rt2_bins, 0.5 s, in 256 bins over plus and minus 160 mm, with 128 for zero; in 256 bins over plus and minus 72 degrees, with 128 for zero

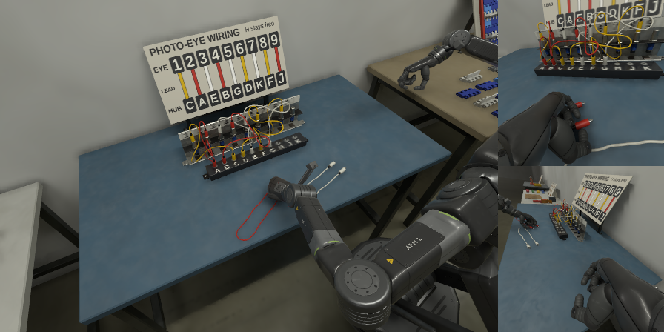R 434 -268 164, -27 38 -88, 82 57 0, 9, tips 17 30 106, 18 64 107, 6 44 74, -10 40 66, -21 39 60. L 465 367 2, 14 -45 -88, -95 -30 0, 12, tips 17 -28 106, 18 -67 108, 7 -44 74, -10 -40 66, -21 -39 60. Base. Camera 50 787 785, 56 -37 -74, -60 -80 -6

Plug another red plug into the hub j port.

0 128 128 128 128 128 128 230 128 128 128 128 128 128 128 128 128 128 128 128 128 128 128 127 128 125 128 128 128 222 128 128 128 128 128 128 128 128 128 128 128 128 128 128 128 128 128 128
